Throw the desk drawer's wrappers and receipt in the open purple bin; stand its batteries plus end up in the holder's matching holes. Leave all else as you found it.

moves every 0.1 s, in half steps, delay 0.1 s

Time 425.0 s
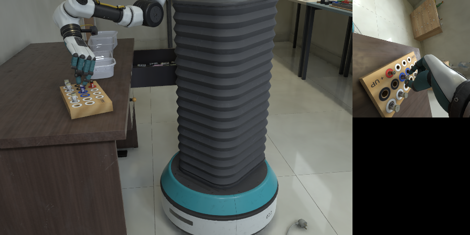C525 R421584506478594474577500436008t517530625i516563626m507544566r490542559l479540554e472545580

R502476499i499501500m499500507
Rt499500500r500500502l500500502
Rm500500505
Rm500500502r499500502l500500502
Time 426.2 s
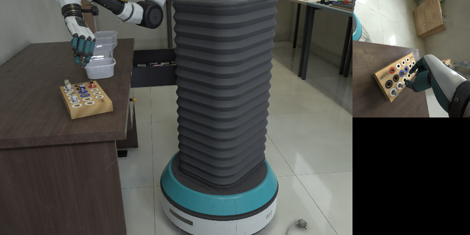C525 R420573523471594484574512434011t515529625i515565626m506544574r490541565l479540560e472549589

R500508641533514525500
R506510640535516528500
R508508639535518530500
R512508639535518530500
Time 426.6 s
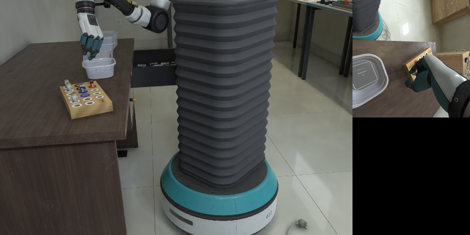C525 R419575555452587511560542432011t515529625i515565626m506544574r490541566l479540560e479556604

R516508642538518531500
R522508641539516528500
R527506639540516526500
R531508637544514524500
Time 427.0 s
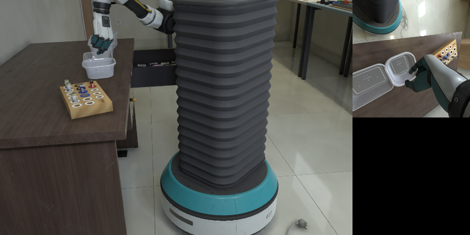C525 R423576583440571537543568441011t515529625i515565626m506544574r490541566l479540560e490560620

R532510639547512523500
R536512638549508517500
R537516637552502514500
R539520636558496511500
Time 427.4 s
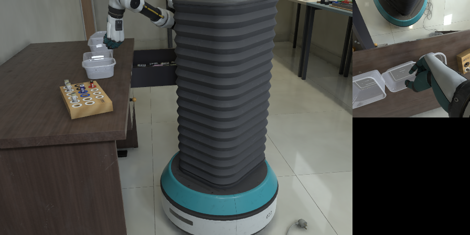C525 R428578607435551556533586461011t515529625i515565626m506544574r490541566l479540560e502559635

R538524634562490507500
R539528630565482504500
R539530630570474499500
R541532624571464497500
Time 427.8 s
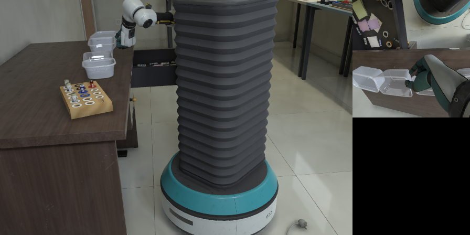C525 R436583636425519564532594510011t515529625i515565626m506544574r490541566l479540560e516553651

R543532619573456491500
R546536607573448487500
R549538594571442481500
R549544579566436477500
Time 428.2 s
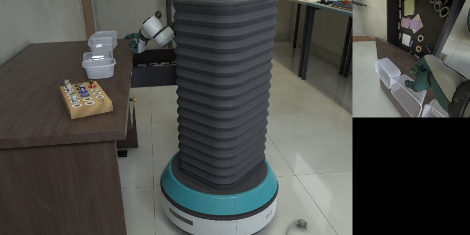C525 R444589656407502538527574562011t515529625i515565626m506544574r490541566l479540560e530541665

R547548566565430473500
R541552552561424470500
R535556539558420467500
R528560527554418465500
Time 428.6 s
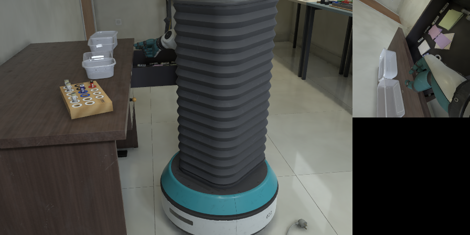C525 R451599664401512497502543590011t515529625i515565626m506544574r490541566l479540560e536528675

R520562520552418464500
R511564515550418464500
R502564510551418466500
R496562506550420469500
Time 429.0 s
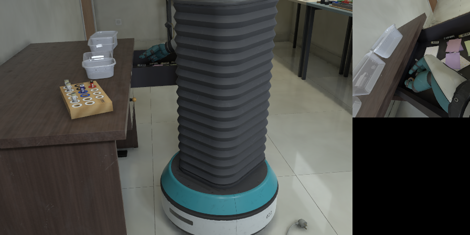C525 R454613666421542456458515589011t515529625i515565626m506544574r490541566l479540560e528521683

R491560504549422472500
R490552502544428476500
R491542500537440481500
R493530499529454487500
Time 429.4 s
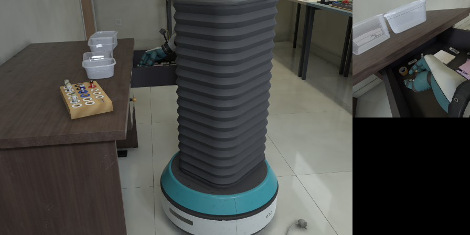C525 R454627666459570442419501559011t515529625i515565626m506544574r490541566l479540560e515520686

R493520499522466490500
R497510499515480493500
R499504498
R501498497502498499500
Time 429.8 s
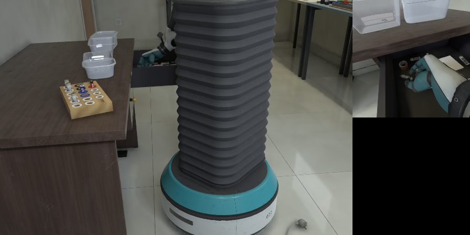C525 R454630667468577444413500549011t515529625i515565626m506544574r490541566l479540560e510519687

hold
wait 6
R498496495
hold
hold
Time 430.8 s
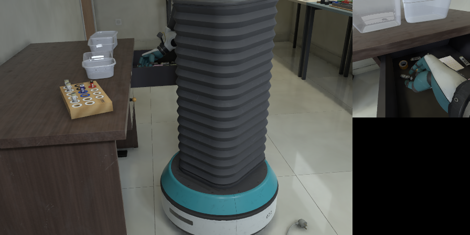C525 R454629666468576444413500549011t515529625i515565626m506544574r490541566l479540560e510519687

hold
R486506489500496500500
R474516481500494500500
R468524477500494500500
R475528483502496499500
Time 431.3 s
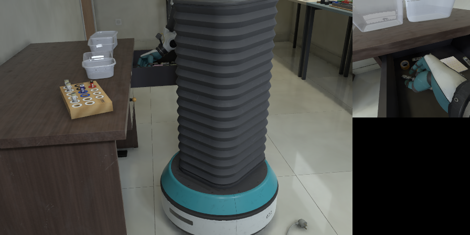C525 R451632664470576443411500546011t515529625i515565626m506544574r490541566l479540560e507523685

R485526487
R494524492
R498518496
R499512498
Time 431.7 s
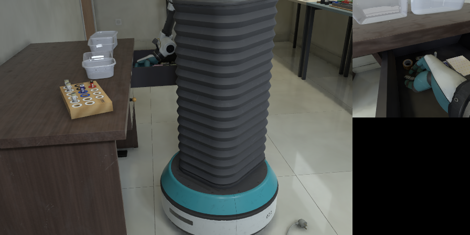C525 R448638662471577443411500545011t515529625i515565626m506544574r490541566l479540560e506528681

R499504498
Rt498500500
Ri499501500
hold
Rt497500499
Rt498506500i500495500
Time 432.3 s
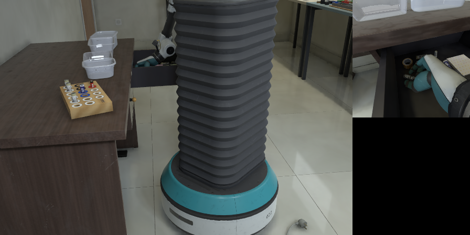C525 R448638662471576443411500545011t517528624i516564625m506544574r490541566l479540560e506529681

Rt498505500
Rt498505500i500495500
Rt498506499i500493499
Rt498506499i500493499
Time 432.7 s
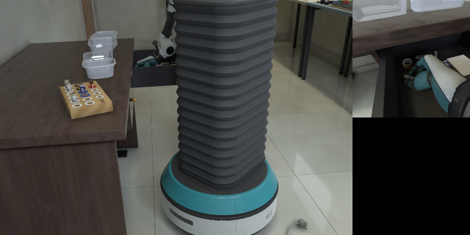C525 R447638662470576443411499545004t517533625i516560626m506544574r490541566l479540560e506529681

Rt498506500i500493500
Rt499503499i501495499
Rt500507497i502491496m500500498r500500498l500500498
Rt500512495i502487494m500500497r500500497
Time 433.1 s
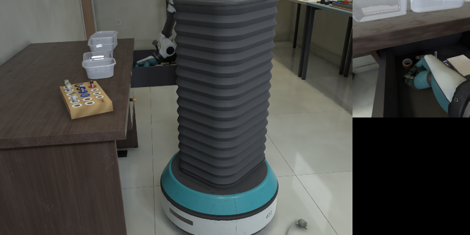C525 R447638662470576443411499545002t517534624i516559626m506544573r490541565l479540559e506529681

Rm500500497l501500497
Ri501488496m500500497r500500497
Rm500500497r500500497l501501498
Rm500500497l500500498
Rm500500497r500500497l500500498
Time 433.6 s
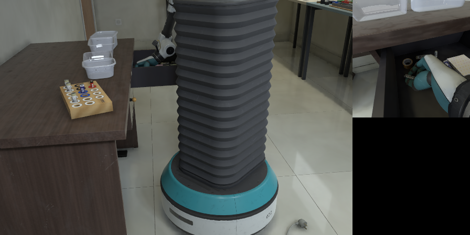C525 R447638662470576443411499545002t517535624i516558625m506544568r490540559l479540554e506529681

hold
R503500497m500500497r500501497l500501498
R503488497
R504472498499502498500m500500497r500501498l500501498
R508458503491516495500t500510498i501490497m500500497r500501498l500501498
